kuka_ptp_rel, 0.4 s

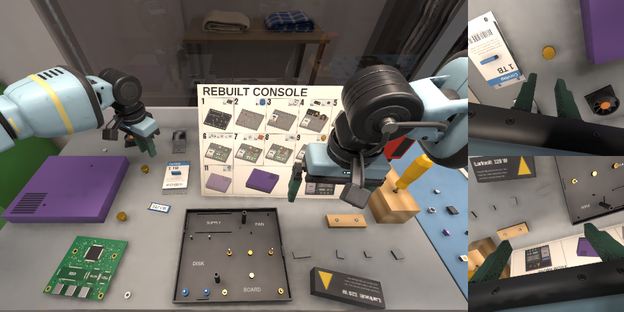R joints 119 46 -93 126 -83 89 -95, 378 -172 171, 0 -1 -100, 8 100 -1, 110. L joints 107 34 -97 70 90 -81 6, 602 260 67, 0 0 -100, 50 86 0, 29. Torso joints 458. Base. Head 0 48. Camera 162 1 523, 67 0 -74, 0 -100 0

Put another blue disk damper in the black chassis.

R: PTP_REL {A1 0.14, A2 0.40, A3 0.10, A4 0.75, A5 0.02, A6 -0.02, A7 0.35}
L: PTP_REL {A1 0.24, A2 0.46, A3 -0.03, A4 1.22, A5 -0.17, A6 -0.04, A7 0.77}
SET_base({forward 70.3, left 28.4, turn_left 0.00})
